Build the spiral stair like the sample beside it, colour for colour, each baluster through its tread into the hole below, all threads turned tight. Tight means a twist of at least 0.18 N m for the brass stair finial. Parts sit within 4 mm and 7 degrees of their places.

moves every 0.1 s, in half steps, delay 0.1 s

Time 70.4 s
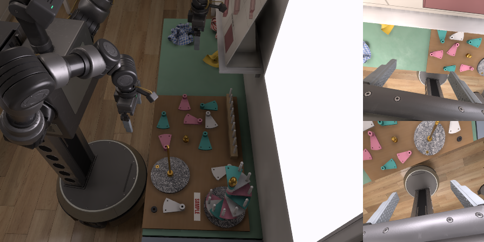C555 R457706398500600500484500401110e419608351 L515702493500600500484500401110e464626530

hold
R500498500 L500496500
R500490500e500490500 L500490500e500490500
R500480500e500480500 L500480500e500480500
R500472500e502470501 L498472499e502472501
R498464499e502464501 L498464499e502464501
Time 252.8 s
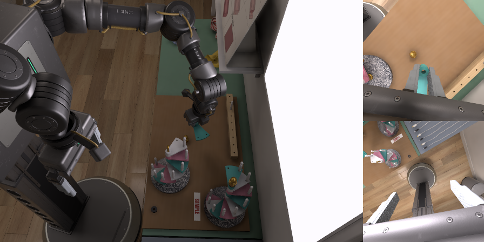C555 R447643320500600500471500404110e403545279 L509746419487597519581500559018e495644449

L457448461501438503500e506450500
L462452461499438502500e505460504
L469456459499438502500
L472462463499438502500e500480511
L475464462500438500500e501478509
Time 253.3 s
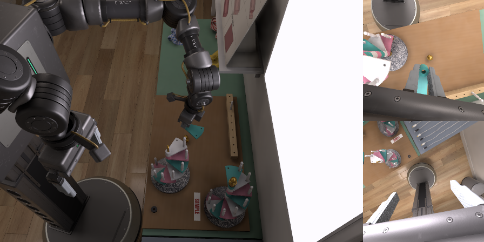C555 R447643320500600500471500404110e403545279 L500733408478597508536500593018e496634451

L475466460500438500500e500482511
L478468459499438502500e498494514
L480468459499438502500
L482472460500438500500
L482472460500438500500
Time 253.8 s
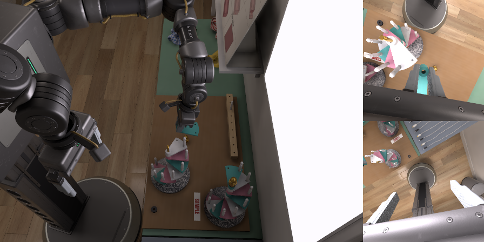C555 R447643320500600500471500404110e403545279 L494724397477597495478500598018e495632455

L483472461499438502500
L483472461499438502500
L484472459500438500500
L484472459500438500500
L483472461500440500500
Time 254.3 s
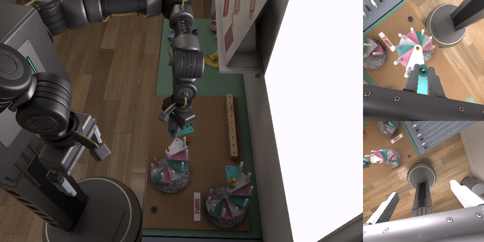C555 R447643320500600500471500404110e403545279 L490717387484597482428500569018e495633457

L483474461500440500500e503492486
Re498502499 L485480464499438502500e504492484
L488490471499440502500
L492504482499448502500
L496512488500458500500
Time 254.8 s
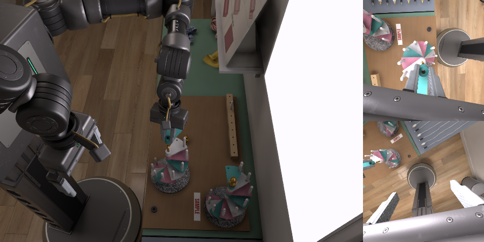C555 R447643320500600500471500404110e403545279 L486713378495597476402500522018e496633454

L497520497500474500500
L500518500500486500500
hold
hold
L500500500
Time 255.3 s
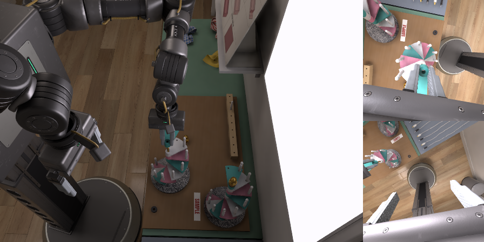C555 R447643320500600500471500404110e403545279 L486716378498597476400500509018e495636453

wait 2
L500504500
L500508500
L500512500501502498500
L500512500
L498514499
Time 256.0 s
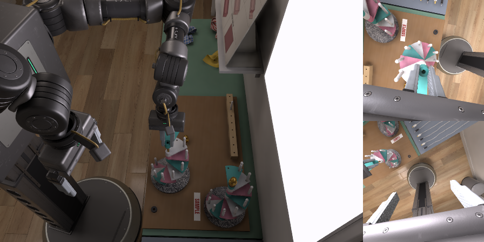C555 R447643320500600500471500404110e403545279 L486719378498597476401501510018e495637452

L497516501
L499522502
L500528500
L500526500
L500524500
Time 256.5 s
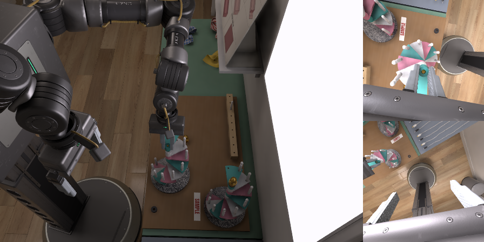C555 R447643320500600500471500404110e403545279 L486725378498597476401501510018e495642452

L500516500
L500508500
hold
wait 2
L500500500500500500514
hold
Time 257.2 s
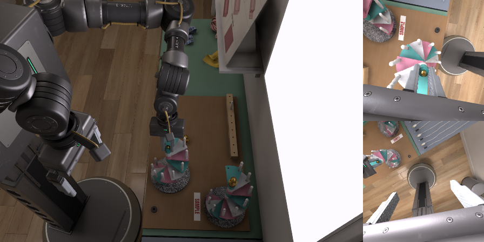C555 R447643320500600500471500404110e403545279 L486727378498597476401501510018e495644452

hold
hold
hold
hold
L499494502
L498484504
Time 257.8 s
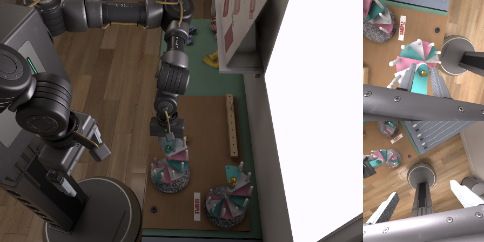C555 R447643320500600500471500404110e403545279 L486727378498597476401501510032e495643452

L501468509500496500500
L503450514497492501500
L510448523493486501500
L521464539489478500500e482476570
L538486556487470499492
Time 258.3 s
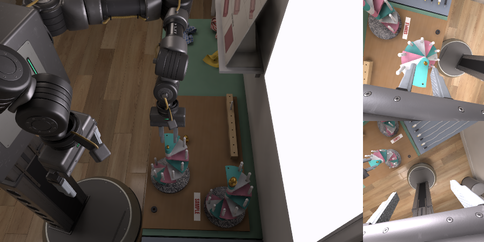C555 R447643320500600500471500404110e403545278 L489716383501596471400501499032e493637462

L552508573485464500500
L559522582481460499500
L563528584483460495500
L562534581483462493500
L561538579483460493500
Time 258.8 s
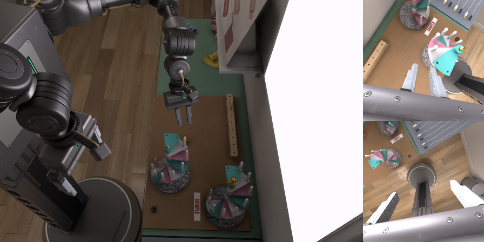C555 R447643320500600500471500404110e403545278 L504722405515590460407500464024e478642489

L561542579484458491500e441516565
L561544579485460490500
L559548578485460490500
L559552578486460488500
L558552575486460486500
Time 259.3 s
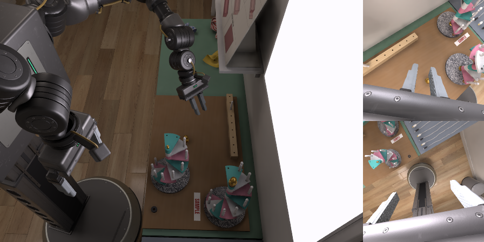C555 R447643320500600500471500404110e403545278 L520734426539582458427500432024e464647502

L558552575488460487500
L557552573489460485500
L558554571490460483500e492536493
L558556571492460484500
L557554573492460484500
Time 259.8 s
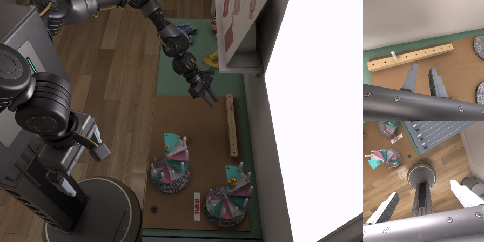C555 R447643320500600500471500404110e403545278 L536749447564571470457500410024e460657502

L554554563493462484500
L555550546495464485500
L546540525496472488500
L531528504499484493500
L517516494
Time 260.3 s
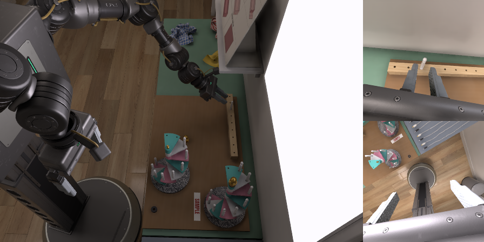C555 R447643320500600500471500404110e403545279 L549760459577562486483500401024e461670494

L507506494501498498500
hold
L499500497
hold
hold
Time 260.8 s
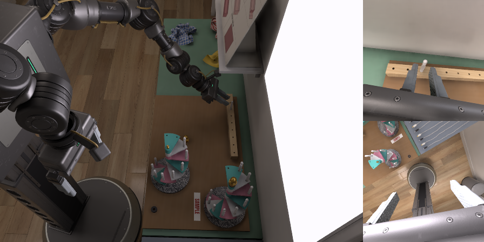C555 R447643320500600500471500404110e403545279 L550761458578562487484500401024e462671493

L505504498
L512510496
L521516496
L524518495
L521516496
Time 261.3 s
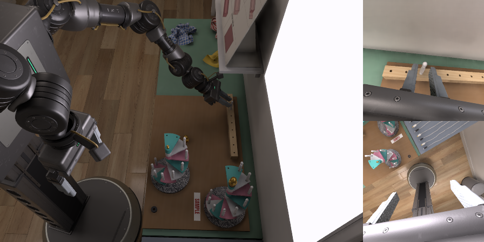C555 R447643320500600500471500404110e403545279 L554764457578562487484500401024e463674488

L514510497
L507506499
L503504499500500500476
hold
hold
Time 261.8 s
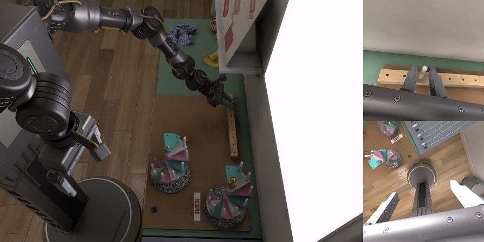C555 R447643320500600500471500404110e403545279 L556766457578562487484500401010e464676485

hold
L500498500
L500488500e506486507
L500474500
L500458500500502500500
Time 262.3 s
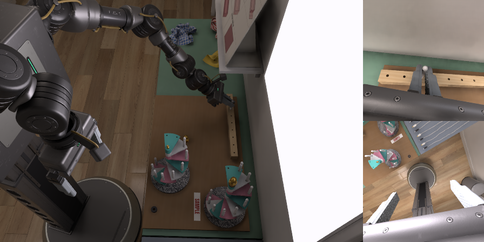C555 R447643320500600500471500404110e403545279 L556763457578562487484500401008e465673487

L498444495500508500500
L485442483500520500500
L469448466500532500500
L452452448500540500500
L442450435498546499500
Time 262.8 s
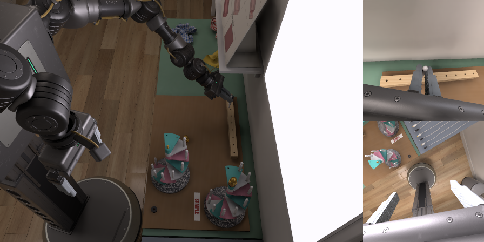C555 R447643320500600500471500404110e403545279 L550749450573562471463501407008e462662497

L436452429497548501500e491456529
L434452428499550502500
L432450427500552500500
L431450426500552500500
L432450427499550502500
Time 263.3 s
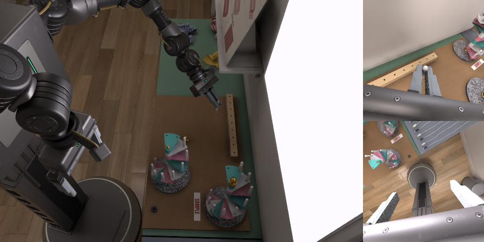C555 R447643320500600500471500404110e403545279 L532736431553562442426500433008e460652504

L432450427499550502500
L434452430500550500500
L432450429500550500500
L434450430499550502500e525476486
L434450428499550502500
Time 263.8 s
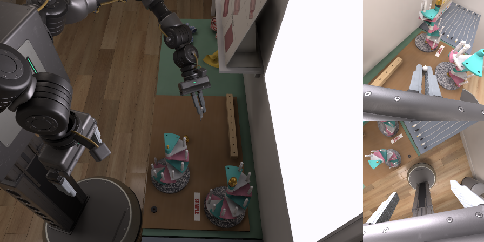C555 R447643320500600500471500404110e403545279 L514722412521562424404500473008e462645504

L432450427500550500500
L432450429500550500500
L438454436500546500500
L446464446499540502500
L460484460499536502500
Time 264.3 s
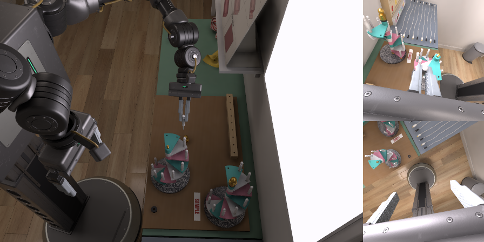C555 R447643320500600500471500404110e403545279 L497710394488561422401500516008e471641497

L473504472500532500500
L486518486500520500500
L495522496500510500500
L498516499500504500500
hold
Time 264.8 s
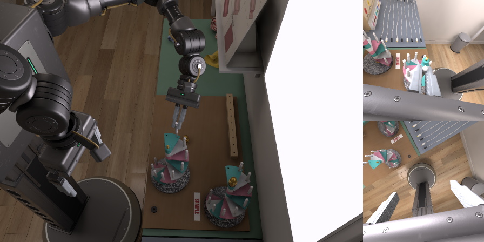C555 R447643320500600500471500404110e403545279 L493713390474561425406500533008e477643490

hold
hold
hold
L502502501
L501506503e503496497
L499508502502500501500
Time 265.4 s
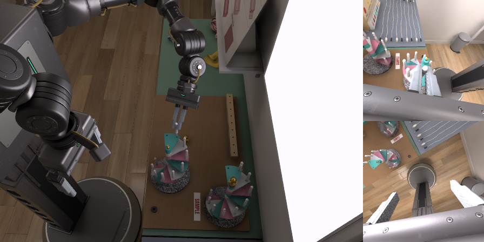C555 R447643320500600500471500404110e403545279 L493713391474561425405500533008e477643490

L498508499
L498510499
L500512500
L500510500
L500510500
